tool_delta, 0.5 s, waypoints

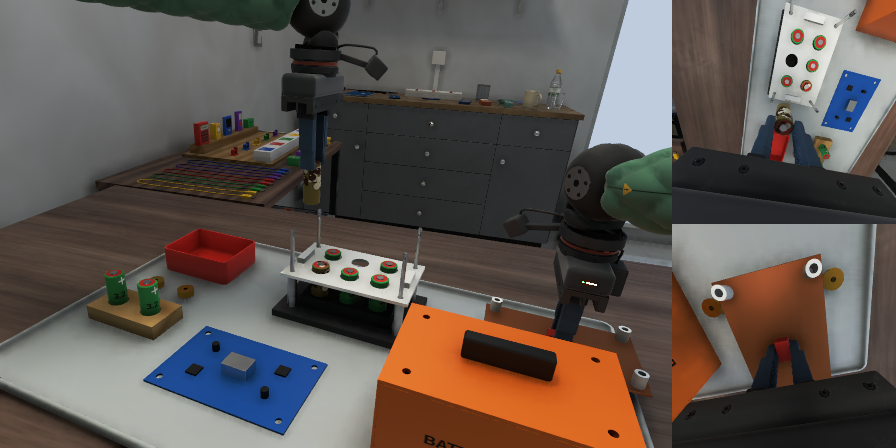R 313 335 469, 0 100 0, 37 0 93, 18. L -27 156 629, 0 100 0, -37 0 -93, 25. Camera 389, 2 38 92, 100 -5 0

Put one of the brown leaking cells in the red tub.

R500500499500500500493 L330503545500500500492
